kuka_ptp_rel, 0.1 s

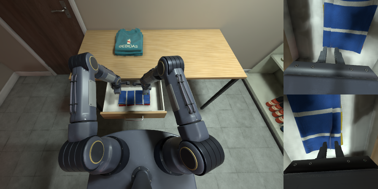R joints -17 83 -9 73 -33 24 -45, 552 -31 734, 15 0 -99, 99 1 15, 22. L joints 2 74 -7 79 -38 21 -59, 560 190 732, 15 0 -99, -99 -1 -15, 22. Torso joints 596. Base. Head 0 60. Camera 41 1 1592, 49 0 -87, 0 -100 0

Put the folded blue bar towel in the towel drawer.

R: PTP_REL {A1 0.03, A2 0.43, A3 -0.23, A4 -0.06, A5 -0.11, A6 -0.81, A7 0.25}
L: PTP_REL {A1 0.03, A2 0.62, A3 -0.20, A4 -0.51, A5 -0.05, A6 -0.20, A7 0.11}
